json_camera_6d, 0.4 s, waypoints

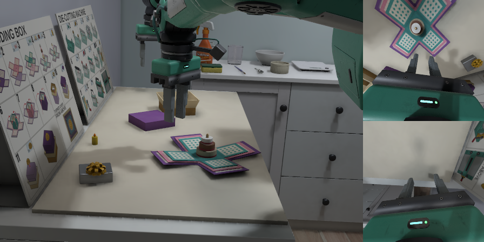R -94 -189 1497, -6 95 30, -97 2 -24, 55. L -14 -14 980, -4 95 30, -60 22 -77, 29. Camera 1213, 4 -95 -30
{"right": {"position": [-0.094, -0.189, 1.497], "rotation": [0.238, 0.301, -0.923, -0.970, 0.017, -0.244], "gripper": 0.055}, "left": {"position": [-0.014, -0.014, 0.980], "rotation": [0.799, 0.211, -0.563, -0.600, 0.219, -0.770], "gripper": 0.029}}

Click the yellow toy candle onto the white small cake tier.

{"right": {"position": [-0.094, -0.189, 1.497], "rotation": [0.238, 0.300, -0.924, -0.970, 0.016, -0.244], "gripper": 0.055}, "left": {"position": [-0.173, -0.018, 1.011], "rotation": [0.799, 0.214, -0.562, -0.599, 0.214, -0.772], "gripper": 0.029}}
